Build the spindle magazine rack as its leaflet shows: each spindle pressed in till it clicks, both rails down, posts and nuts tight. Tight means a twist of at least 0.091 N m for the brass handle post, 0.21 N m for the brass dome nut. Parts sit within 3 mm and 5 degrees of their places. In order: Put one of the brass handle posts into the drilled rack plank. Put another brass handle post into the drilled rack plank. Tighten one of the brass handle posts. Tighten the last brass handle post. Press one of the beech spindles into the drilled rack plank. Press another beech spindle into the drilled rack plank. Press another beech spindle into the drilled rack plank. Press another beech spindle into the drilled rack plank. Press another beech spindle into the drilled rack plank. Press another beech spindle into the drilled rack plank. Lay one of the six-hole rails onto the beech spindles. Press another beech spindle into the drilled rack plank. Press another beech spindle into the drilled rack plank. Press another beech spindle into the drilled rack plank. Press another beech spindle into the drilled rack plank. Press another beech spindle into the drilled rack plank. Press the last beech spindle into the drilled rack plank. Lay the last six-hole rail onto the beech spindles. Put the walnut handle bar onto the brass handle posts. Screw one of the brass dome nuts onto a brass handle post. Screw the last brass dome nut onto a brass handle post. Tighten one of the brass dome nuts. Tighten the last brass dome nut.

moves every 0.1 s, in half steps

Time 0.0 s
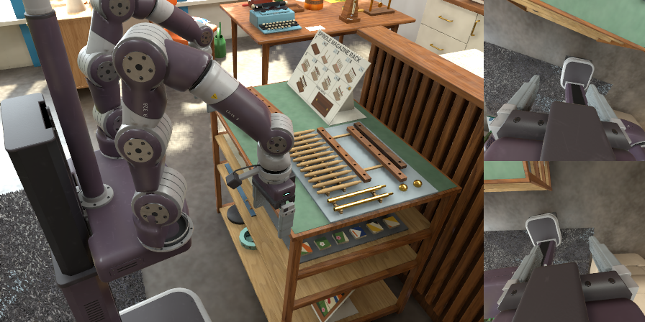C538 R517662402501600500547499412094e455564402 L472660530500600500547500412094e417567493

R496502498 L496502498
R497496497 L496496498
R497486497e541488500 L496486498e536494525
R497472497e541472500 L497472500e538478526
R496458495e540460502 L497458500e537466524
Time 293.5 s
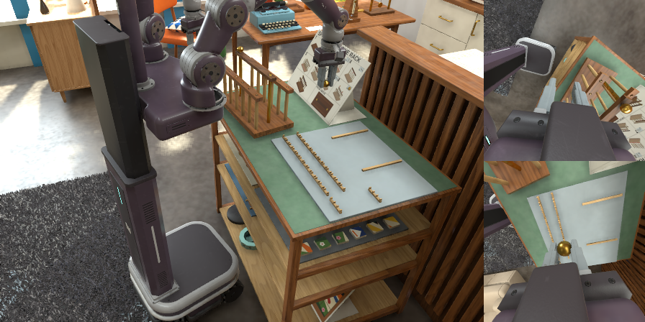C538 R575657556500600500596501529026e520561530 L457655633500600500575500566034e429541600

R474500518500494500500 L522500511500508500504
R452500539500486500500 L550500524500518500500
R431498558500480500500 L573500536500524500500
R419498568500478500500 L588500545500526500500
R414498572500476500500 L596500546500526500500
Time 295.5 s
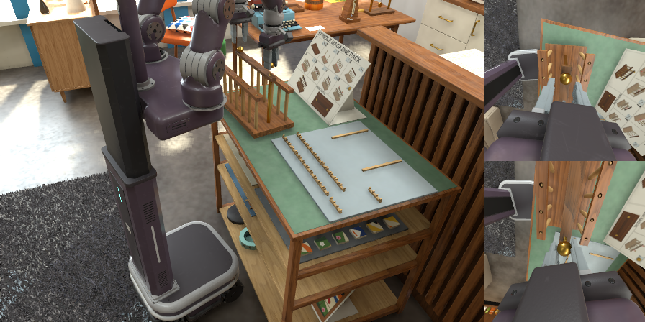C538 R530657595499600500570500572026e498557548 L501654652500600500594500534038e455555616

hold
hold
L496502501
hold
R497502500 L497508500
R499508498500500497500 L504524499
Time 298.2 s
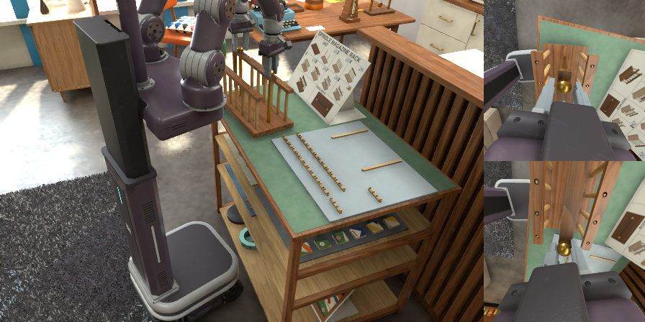C538 R531664595501600500570500572026e499561550 L503664652500600500594500534038e459560618

hold
R496502501500546500500 L496502501500546500462
R496502501500592500500 L496502501500592500500
R496502501499614498500 L496502501500614500500
R496502501499614498500 L496500501500616500500
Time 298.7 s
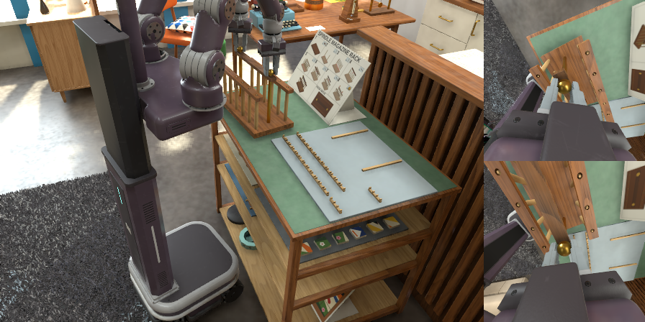C538 R530664595501600500598500518026e499561550 L502664652500600500596500472026e459560618

R496502501499614498500 L496500501500614500500
R496502501499614498500 L498500501500614500500
R496502501499612498500 L498500501500614500500
R498502501499614498500 L498500501500616500500
R498502501499614498500 L500500500500612500500
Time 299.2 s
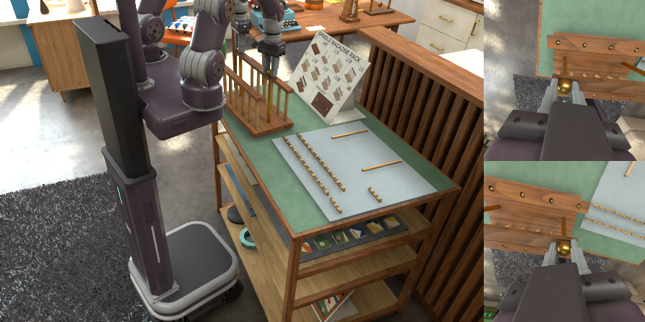C538 R530664595500600499566500425026e499561550 L502664652500600500526500403026e459560618

R497502500499616498500 L499500498500614500500
R497502500499616498500 L499502498500616500500
R497502500499614498500 L499500498500616500500
R497502500499612498500 L499500498500612500500
R497502500497614500500 L499502498500614500500
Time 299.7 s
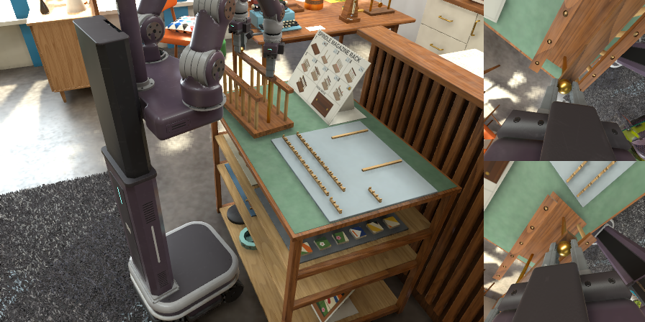C538 R530664595499600500469500405026e499561550 L502664653500600500431500428026e459560618

R497502500497614500500 L497502497500614500500
R497502500497614500500 L497502497500614500500
R497502500497614500500 L497500497500614500500
R496502498497612500500 L497500497500614500500
R496502498497614500500 L496500495500616500500
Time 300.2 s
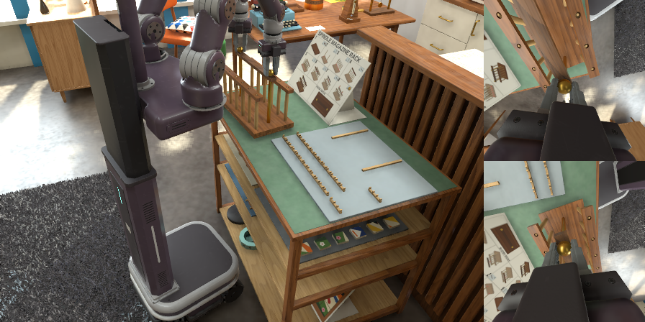C538 R530664595499600501403499478026e499561550 L503664653500600500403500524026e459560618

R496502498499606498510 L496500495500606500510
R496500498500566500500 L496500495500564500500
R496498498500516500500 L496500498500516500500
R496496501500456500500 L496502501500456500500
R495498504500412500500 L495502504500410500500
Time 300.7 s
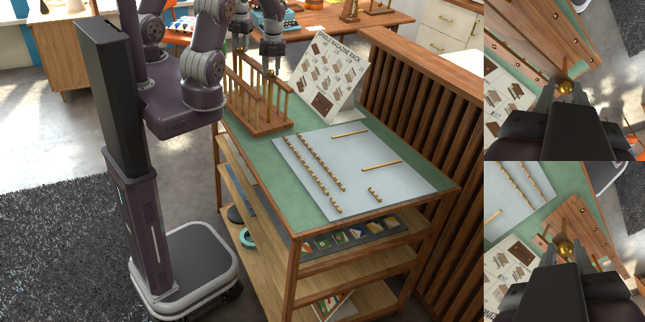C538 R530664595499600501400499495036e499561550 L503664652500600500408500540036e459560618

R496500501500392500500 L494502502499390498500
R496502501500388500500 L496502501499386498500
R496502498500390500500 L497500500500386500500
R497500500500388500500 L497500500500384500500
R497500500500388500500 L497500500500384500500
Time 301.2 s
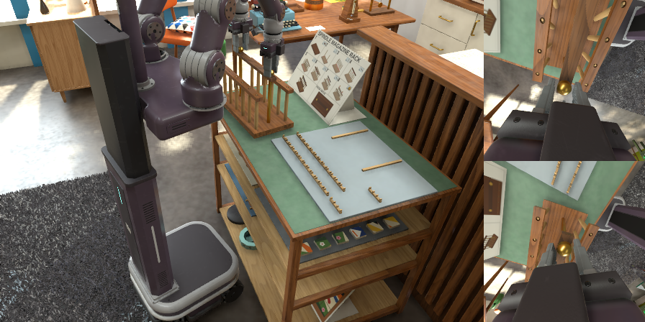C538 R531664595499600500450500413036e499561550 L503664652500600500419500442036e459560618

R496500501500388500500 L494502499500384500500
R496500501500386500500 L494502499500384500500
R496500501500388500500 L496502501502388499500
R497500500500390500500 L496500501502388499500
R497502500500388500500 L496500501499386498500
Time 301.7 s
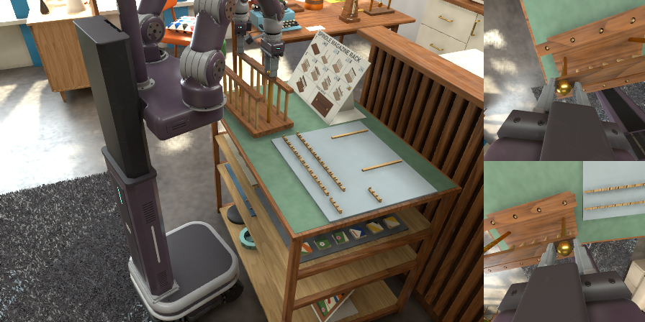C538 R531664595500600499548499412036e499561550 L503664652500600501509501400036e459560618

R497500500500388500500 L494500499499384498500
R496500501500390500500 L496502501500386500500
R496500501500390500500 L497502500500386500500
R496502501500388500500 L497502500499386498500
R496502501500388500500 L494500499500386497500
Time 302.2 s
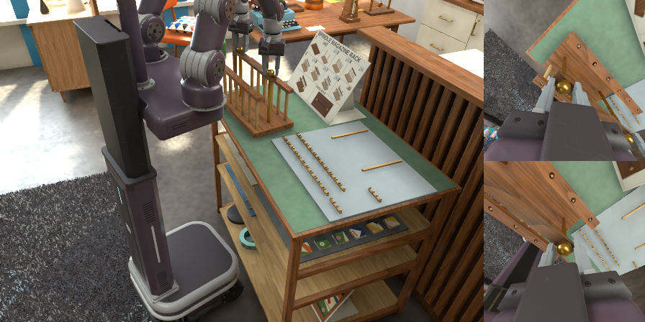C538 R531664595501600500600499495036e499561550 L503664652500600500591500458036e459560618

R494500499500390500500 L494500499502386499500
R496500498500390500500 L496500501500386500500
R497500500500388500500 L496502501499384498500
R497500500500388500500 L496502501499386498500
R496500501500386500500 L496502501500386500500
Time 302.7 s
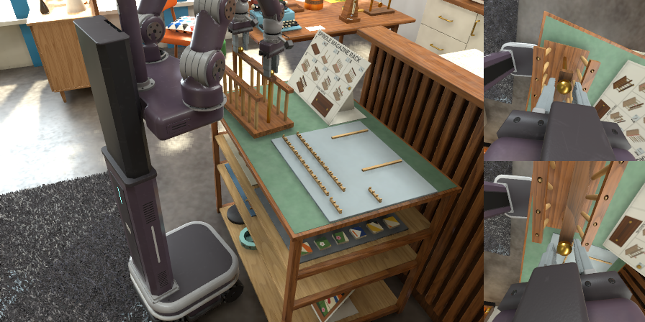C538 R531664595501600500558499582036e499561550 L503664652500600500582501557036e459560618

R496500501500388500500 L497500500502388499500
R496502501500388500500 L496500498502386499500
R496500501500390500500 L494500499502386499500
R496500501501388502500 L496500501500384500500
R496500501501388502500 L496502501499386498500
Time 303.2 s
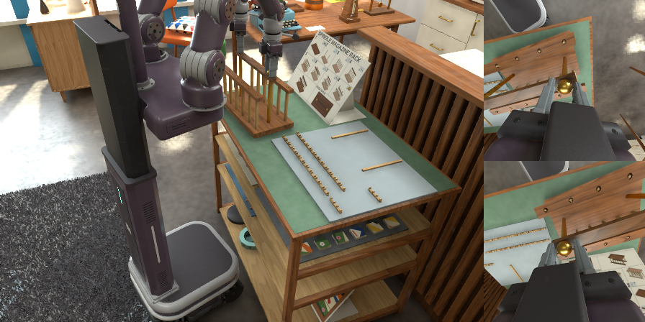C538 R530664595500600501461499592036e499561550 L503664652499600500493500600036e459560618

R497502500500396500500 L496502501500392497500
R496500501502434499500 L496502501502432499500
R494500499502474499500 L497500500500474500500
R496500498500496500500
hold
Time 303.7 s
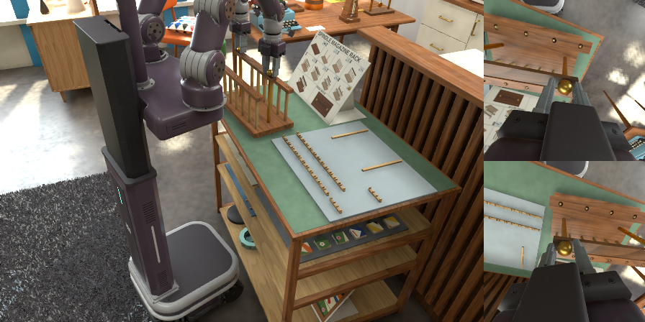C538 R530664595500600501428499569036e499561550 L503664652500600500454500589036e459560618

hold
R496500501500546500463 L496500501500546500463
R496500501500592500500 L494500499500592500500
R496500501499614498500 L496500498500614500500
R496500501499616498500 L496500498500616500500
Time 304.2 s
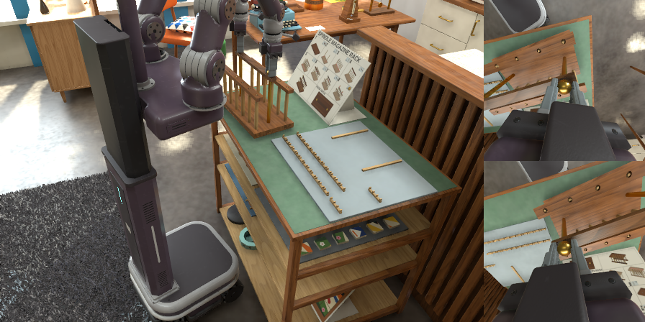C538 R530664595500600501483499599027e499560550 L503664652500600500515500599027e459560618

R497500500499616498500 L496500498500616500500
R497500500499614498500 L494500499500614500500
R496500501499614498500 L494500499500614500500
R496500501499614498500 L496500498500614500500
R497500500499616498500 L497500500500616500500
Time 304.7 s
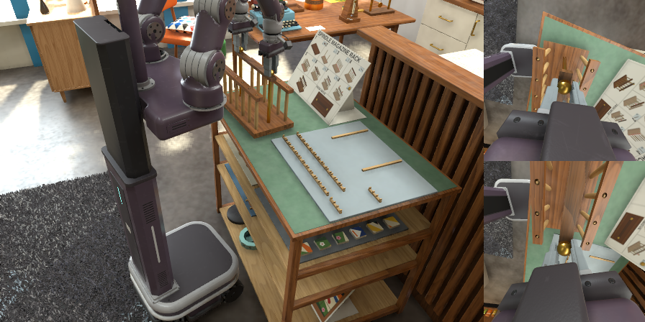C538 R530664595501600501577499564027e499560550 L503664652500600500593500537027e459560618

R497500500497616500500 L497500500500616500500
R496500501498614501500 L497500500500614500500
R496500501500616500500 L497500500500616500500
R496500501500614500500 L497500500500614500500
R497500500500614500500 L497500500500614500500
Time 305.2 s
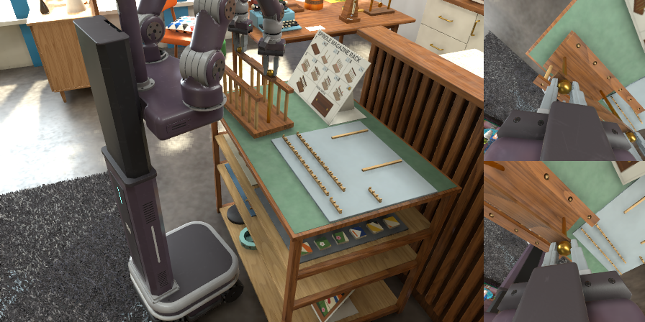C538 R530664595500600500594499466027e499561550 L502664652500600500578500438027e459560618

R497500500500614500500 L497500500501614502500
R496500501499614498500 L497500500501614502500
R496500501499616498500 L497500500500616500500
R497500500500616500500 L497500500500616500500
R497500500500614500500 L497500500500616500500
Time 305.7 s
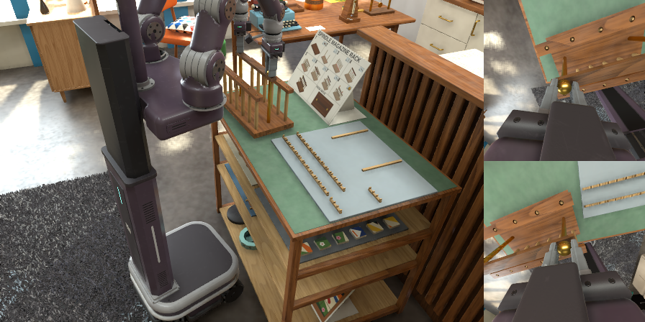C538 R530664595499600500519500402027e499561550 L502664652500600500487500401027e459560618

R497500500499616498500 L497500500500616500500
R497500500497616500500 L499500498500614500500
R497500500497614500500 L497500497500614500500
R497500500497614500500 L496500498500616500500
R497500500499616498500 L497500497500616500500
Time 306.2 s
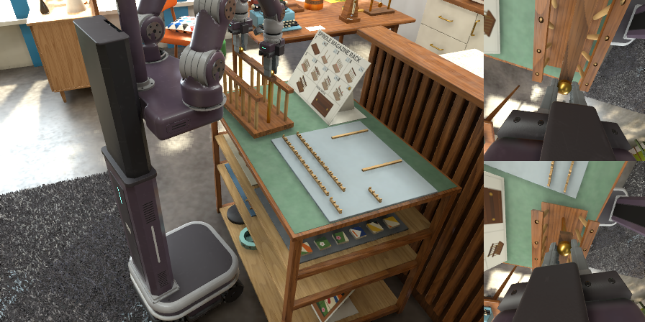C538 R530664595499600500425500434027e500561550 L502664652500600500408500462027e459560618

R494500499499616498500 L497500497500616500500
R496500501499614498500 L496500498500614500500
R497500500500614500500 L496500498500614500500
R497500500500606500510 L496500498500606500510
R494500499500566500500 L496500498500566500500
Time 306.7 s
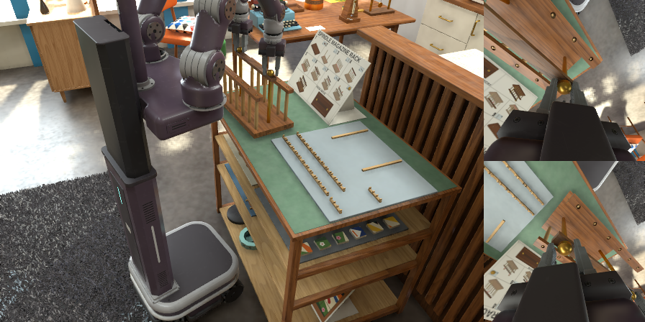C538 R531664595500600501402499520037e499561550 L503664652500600500414500550028e459561618

R494502499498514501500 L496500498500514500500
R494502499500456500500 L496502501500456500500
R496500501500412500500 L496502501500412500500
R496500501500390500500 L496502501500390500500
R496500501500384500500 L496500501500384500500
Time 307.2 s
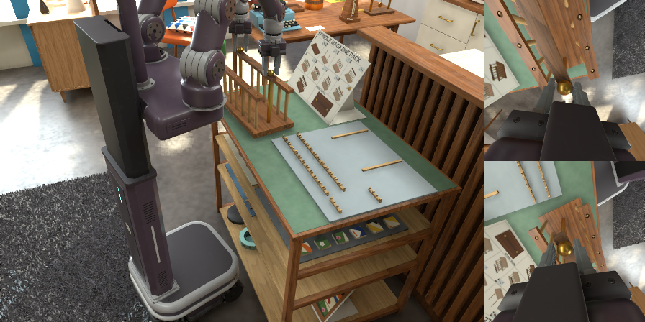C538 R530664595499600500405499468037e499561550 L503664652500600500400500500037e459561618

R497500500500386500500 L496500501502386499500
R497500500500386500500 L496500498502386499500
R497500500501384502500 L496502498499384498500
R496500501501386502500 L496502501499386498500
R496500501500384500500 L496502501500384500500
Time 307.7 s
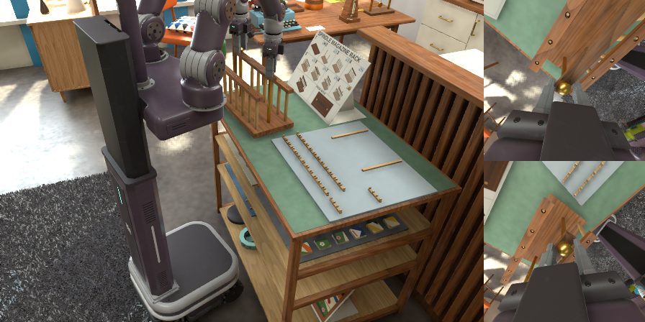C538 R530664595499600499480499402037e500561550 L503664652500600500450500413037e459561618

R496502501500386500500 L496500501500386500500
R496502498500386500500 L496500501500386500500
R497500500501386502500 L496500501502386499500
R497500500501386502500 L496502498502386499500
R497500500500384500500 L494502499499384498500
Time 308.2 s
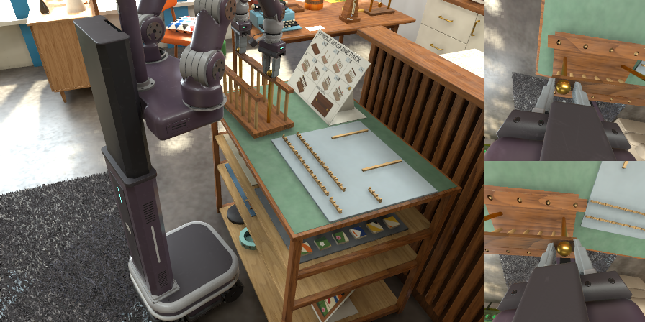C538 R531664595500600499574500433037e499561550 L503664652500600501549501413037e459560618

R496500501502384499500 L496500501499384498500
R496500501500388500500 L496500501499386498500
R496500501500386500500 L497500500502386499500
R496500501500386500500 L496502501502386499500
R497500500500384500500 L496502501500386500500
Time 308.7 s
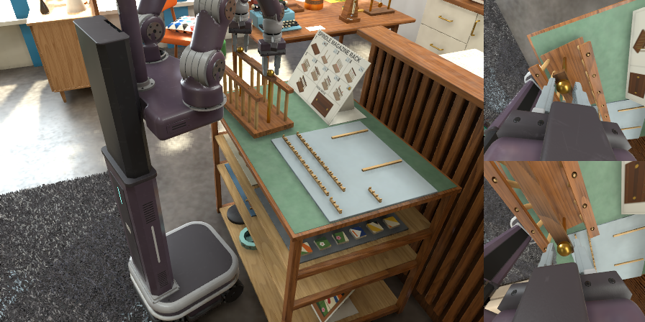C538 R530664595500600500596500529037e499561550 L503664652500600501600500498037e459561618

R497500500500384500500 L496502501499384498500
R496502501500386500500 L496500501500386497500
R496502501501386502500 L494500499502386499500
R494500499501386502500 L496500498500386500500
R497500500502386499500 L497500500499386498500
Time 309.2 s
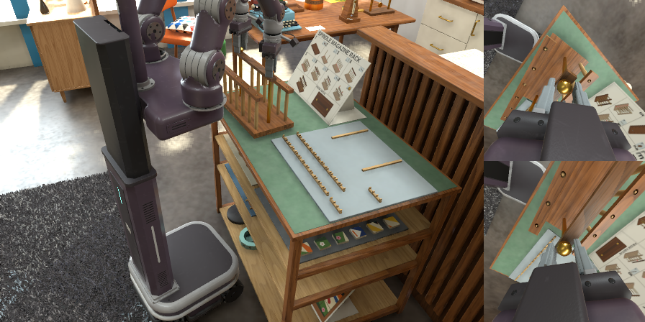C538 R530664595500600500523500597037e499561550 L503664652499600500553500585037e459561618

R496500501502386499500e515512503 L496502501500386497500e519508505
R494500499500386500500 L496502501502384499500
R496500501500384500500 L496502501500384500500
R496502501500392500500 L496500498500394500500
R496500501501430502500 L496500501500432500500
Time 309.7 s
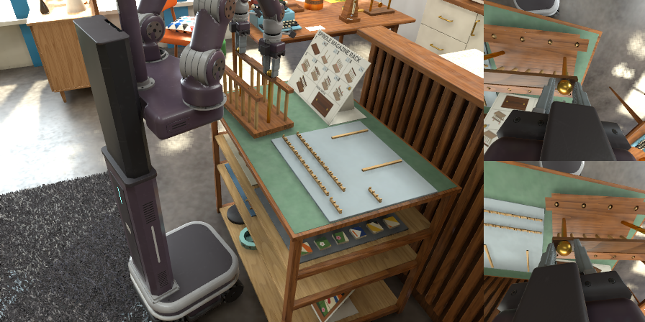C538 R530664595500600500431500573037e499561550 L503664652500600500458500591037e459560618

L496500501500476500500
hold
L496502498502500499500
hold
hold
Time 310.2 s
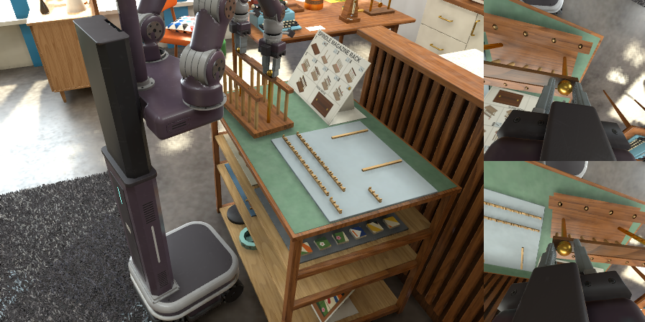C538 R530664595499600501428499570037e499561550 L503664652500600500454500589037e459560618

L496500501
hold
R497500500499524498463 L496500501500526500463
R497500500499568498500 L496500501498570501500
R496500501499602498500 L496500501498602501500
R496500501499614498500 L496502498500612500500
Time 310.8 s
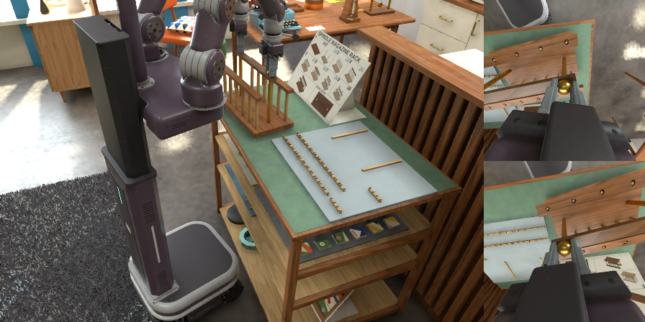C538 R530664595500600501473499596026e499561550 L503664652499600500505500600027e459560618

R496500501499616498500 L496502498499614498500
R496500501499614498500 L496502498497614500500
R496500501499614498500 L496502498498616501500
R496500501499616498500 L496502498498616501500
R497500500499614498500 L496502498498614501500
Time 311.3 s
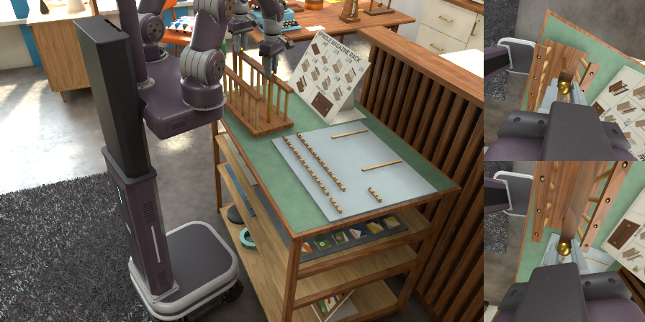C538 R530664595501600501570499572026e499561550 L503664652500600501589500546027e459560618

R497500500497616500500 L496502498498616501500
R496500501498614501500 L496502498498614501500
R496500501500614500500 L496502498500614503500
R496500501500616500500 L496502498500616503500
R496500501500616500500 L496500498500616503500
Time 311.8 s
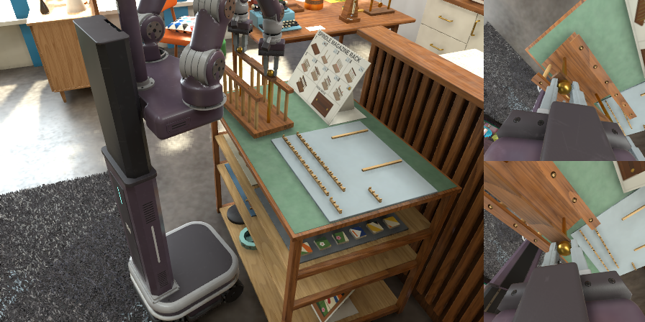C538 R530664595501600500597499476026e499561550 L503664652500600501584500446027e459560618

R496500501499616498500 L496500498500614503500
R497500500499614498500 L496500498500614503500
R497500500500614500500 L496500498498616501500
R497500500500614500500 L496500498500616500500
R496500501499616498500 L496500498500616500500
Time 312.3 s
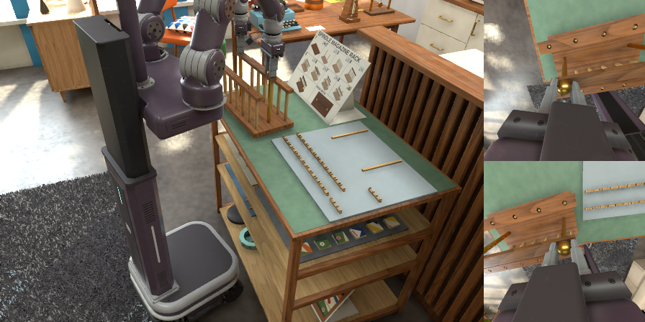C538 R530664595500600500529500404026e499561550 L502664652500600500497500400027e459560618

R496500501499614498500 L496500498500614500500
R497500500499616498500 L496502498500614500500
R497500500497616500500 L496502498501616502500
R497500500497614500500 L496502498501614502500
R497500500499614498500 L496502498500614500500
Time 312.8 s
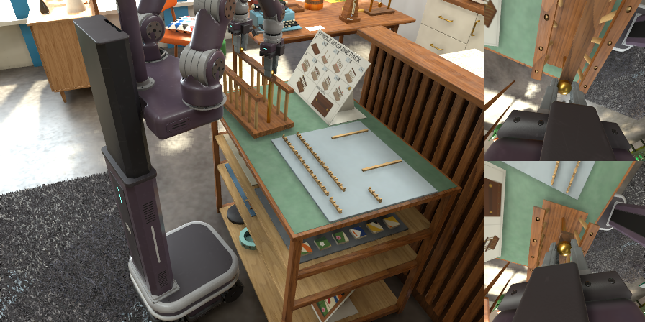C538 R530664595499600500432500427026e500561550 L503664652500600500412500453027e459560618

R496500501499616498500 L496502498498614501500
R496500501498614501500 L496500498498614501500
R496500498500614500500 L496500498498616501500
R494500499500616500500 L496500498498616501500
R496500501498590501510 L496500498500588500510
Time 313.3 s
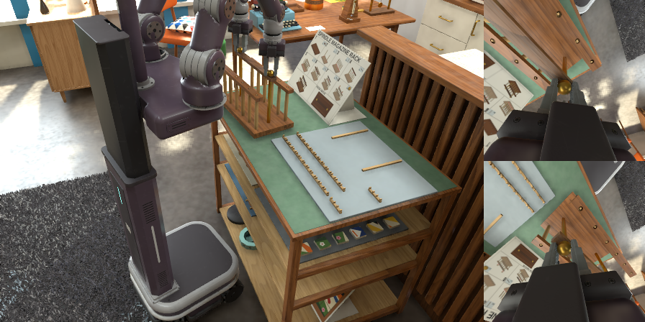C538 R530665595500600501402499520029e499561550 L503664652500600500414500550027e459560618

L496500498500544500500
R496502498500484500500 L496500498500484500500
R496502498500430500500 L496502501500430500500
R496500501500398500500 L496502501500398500500
R496500501500388500500 L496502501499386498500
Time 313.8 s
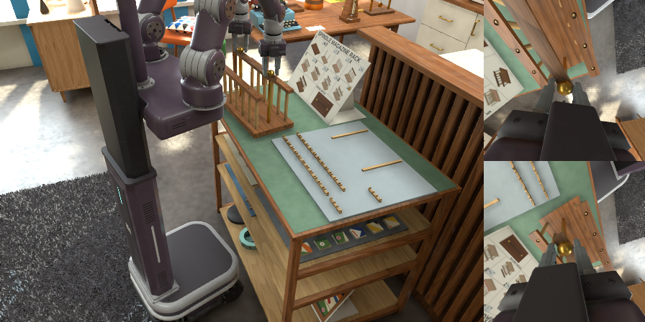C538 R530665595499600500402499478036e500561550 L503665652500600500401500510037e459560618

R496500501500386500500 L496500501499386498500
R494500499500384500500 L496500501500386500500
R496500501501386502500 L496500501500386500500
R497500500501386502500 L497502500500384500500
R497500500500384500500 L496502501500384500500
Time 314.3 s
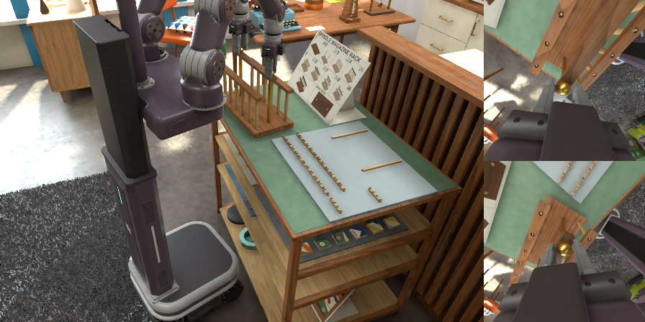C538 R530665595499600500470499405036e500561551 L503665652500600500442500419037e459560618

R497500500500386500500 L496500501500386500500
R496500501500386500500 L494500499502386499500
R496500501501386502500 L494500499502388499500
R496500501501386502500 L496502501499386498500
R497502500500388500500 L496502501499386498500
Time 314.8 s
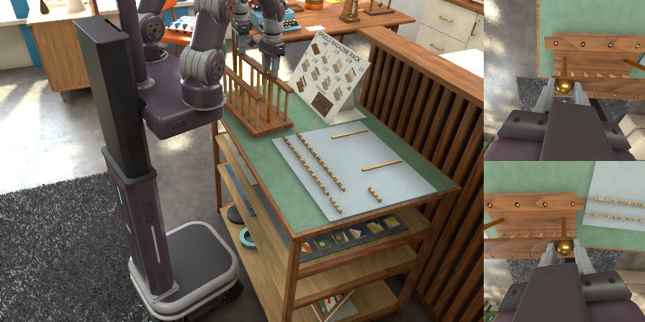C538 R530664595500600499566500425036e499561551 L502665652500600500539500408037e459560618

R497502500500386500500 L497502500500386500500
R497500500500384500500 L497500500500386500500
R497500500500386500500 L496500501500386497500
R496500501502386499500 L494500499500386497500
R494500499500386500500 L494500499500386500500
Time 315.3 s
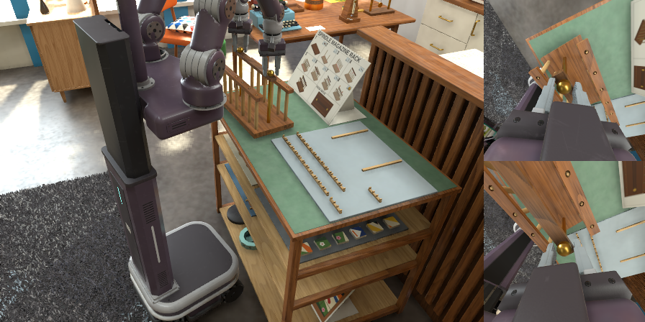C538 R531665595501600500598499519036e499561551 L502664652500600500599500487037e459560618

R494500499500386500500 L496500501500386500500
R496502501500386500500 L498502501502384499500
R496502501501384502500 L497502500500384497500
R496500501501384502500 L494500499499386498500
R497500500500384500500 L494500499500386500500
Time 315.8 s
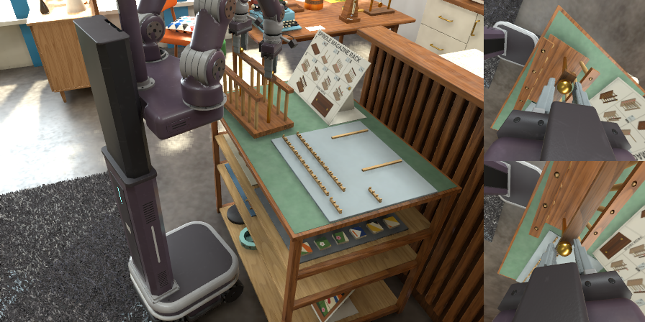C538 R530665595500600500533500594036e499561550 L502664652500600500562501579037e459560618

R496500501502386499500 L496502501502386499500
R496500501502386499500 L496502501502384499500
R496500501500386500500 L496500501499386498500
R496500501500386500500 L497500500500386500500
R497500500501412502500 L497502500500412500500
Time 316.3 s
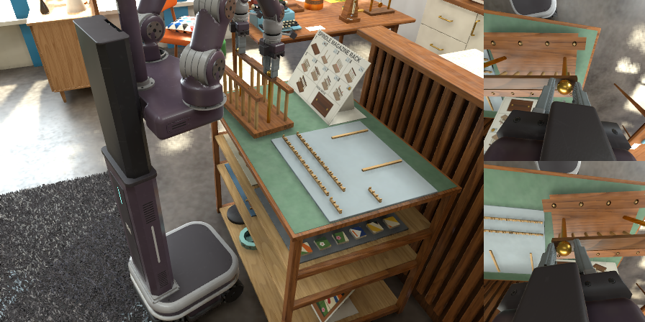C538 R530665595500600501436499577036e499561550 L503665652499600500464500593037e459561618

R497500500500456500500 L496502501502456499500
L494500499
hold
hold
hold
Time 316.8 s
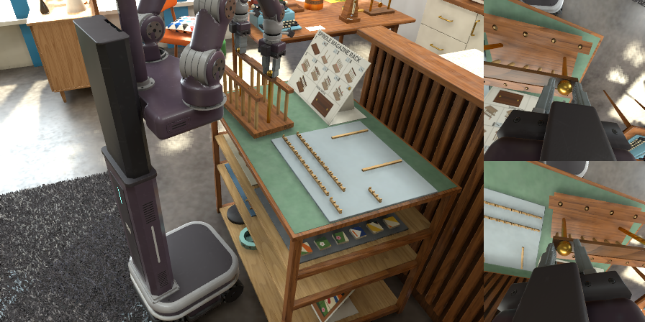C538 R530665595500600500428500570036e499561550 L502664652500600500454500589037e459560618

R496500501500546500463 L496502501500546500463
R497500500500592500500 L496502501498592501500
R497500500500616500500 L496500501498614501500
R496500501499618498500 L496500498500616500500
R496500501499616498500 L496500498500616500500
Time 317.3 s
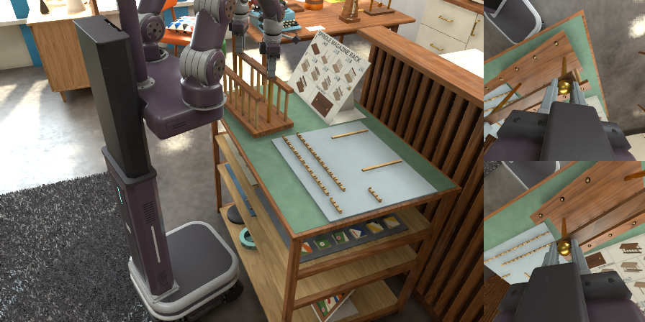C538 R531665595500600501504499600027e499561550 L502665652500600501535500594027e459560618

R496500501499614498500 L496500498498616501500
R496500501499614498500 L496500498498616501500
R496502501499616498500 L496500498498616501500
R496502501499614498500 L496502498498614501500
R496502501500616500500 L496502498498616501500
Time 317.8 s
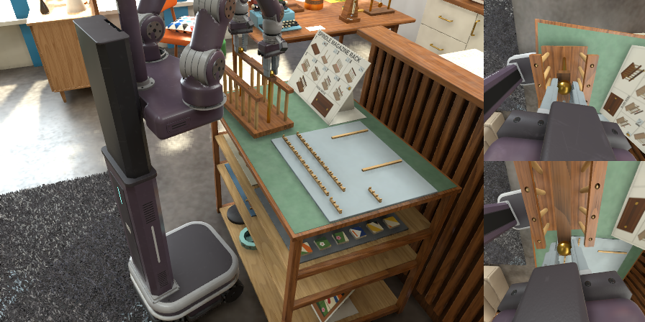C538 R530665595501600500588499547027e499561550 L503665652500600501599499517027e459560618

R496502501500616500500 L496502498498616501500
R496502501500614500500 L496502498500614503500
R496500501500614500500 L496500498500614503500
R496500501498616501500 L496500498500616503500
R497500500498614501500 L496500498500614503500
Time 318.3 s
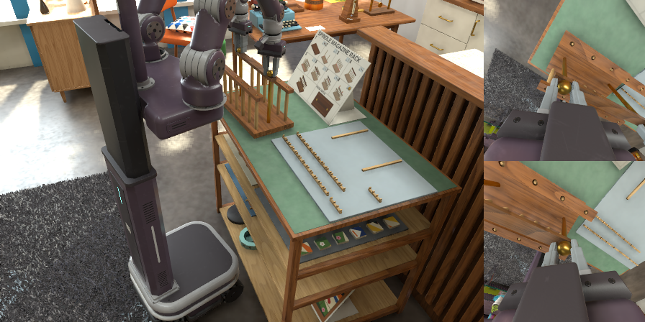C538 R530665595500600499585500448027e499561551 L503665652501600500564500423027e459560618

R496500501499614498500 L496500498500614503500
R496500501499616498500 L496500498501614502500
R497500500499616498500 L496500498501616502500
R497500500499614498500 L496500498500614500500
R497500500499616498500 L496500498500616500500
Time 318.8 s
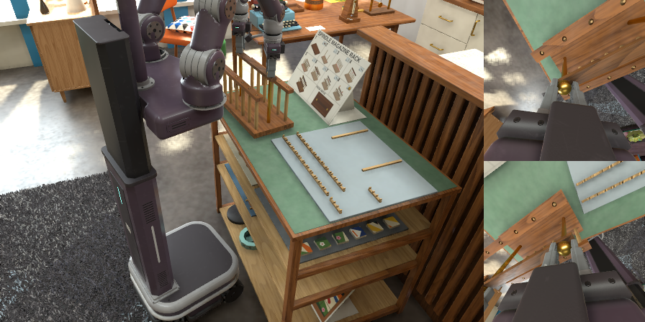C538 R530665595499600500498500400027e500561551 L503665652500600500467500406027e459561618

R497500500499614498500 L496502498500614500500
R497500500499616498500 L496502498500616500500
R497500500497614500500 L494502499500614500500
R496500501497614500500 L494502499500616500500
R496500501497614500500 L496500498501614502500
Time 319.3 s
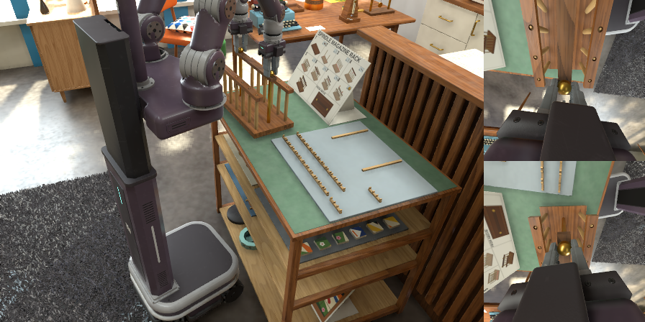C538 R530665595499600500413500451027e500561550 L503665652500600500402500481027e459561618

R496500501497616500500 L497500500501616502500
R496500498500616500500 L496500498500614500500
R496500498500608500510 L496500498498608501510
R496500501500566500500 L496500498498568501500
R496500501500516500500 L496500501500516500500
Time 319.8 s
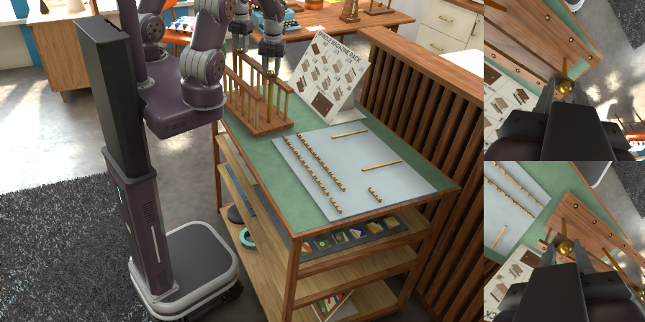C538 R531665595499600501404499530037e500561550 L503665652500600500419500559037e459561618

R496502501500456500500 L496502501500456500500
R496502501500412500500 L496502501500412500500
R496500501500390500500 L496502501502390499500
R496500501500386500500 L496500501502384499500
R496500498500386500500 L496500501499386498500
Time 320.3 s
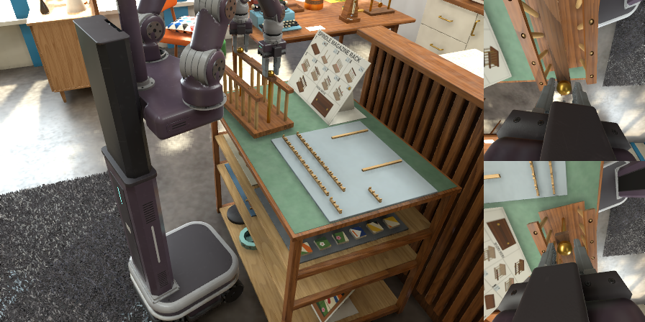C538 R530665595499600500413499450037e500561551 L503665652500600500402500480037e459561618

R496500498500386500500 L496500501499388498500
R496500498500388500500 L496502501500388500500
R496500501500386500500 L496502498500386500500
R496500501500388500500 L496502498500386500500
R496500501500388500500 L496500501500386500500
